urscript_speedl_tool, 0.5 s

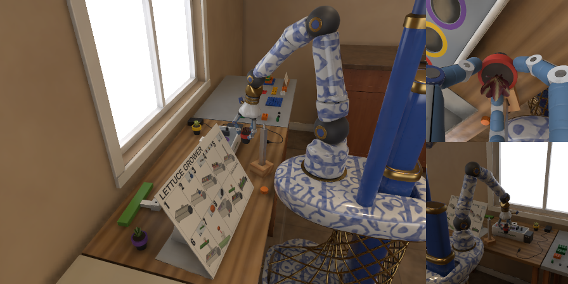R 121 632 1119, -13 99 3, 98 13 -14, 44, tips 0 -29 146, 26 15 146, -26 16 146. Base. Camera 757, -2 52 86, 100 4 0

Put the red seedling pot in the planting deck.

speedl(in_tool([-0.111, -0.158, -0.037, 0.00, -0.06, -0.44]), a=5)
rq_move(202)
set_thumb([0.000, 0.000, 0.000])
set_index([0.000, 0.000, 0.000])
set_middle([0.000, 0.000, 0.000])
set_base([0.000, 0.000, 0.000])
